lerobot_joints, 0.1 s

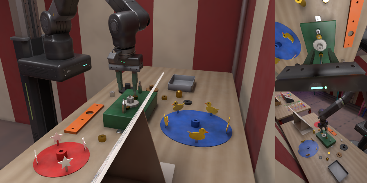R joints 19 55 70 8 59 -122, 589 -228 130, -2 13 -99, -99 -15 0, 44. Torso joints 498. Base. Camera 959 -911 426, -40 83 -38, 90 43 -1
{"j1.pos": 19.4, "j2.pos": 54.8, "j3.pos": 69.9, "j4.pos": 7.7, "j5.pos": 58.6, "j6.pos": -121.9, "grip.pos": 40, "t1.pos": 497.5, "forward.pos": 0.0, "left.pos": 0.0, "turn_left.pos": 0.0}

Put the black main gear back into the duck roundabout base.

{"j1.pos": 18.6, "j2.pos": 50.8, "j3.pos": 78.6, "j4.pos": 2.7, "j5.pos": 51.6, "j6.pos": -121.6, "grip.pos": 45, "t1.pos": 497.5, "forward.pos": 0.0, "left.pos": 0.0, "turn_left.pos": 0.0}
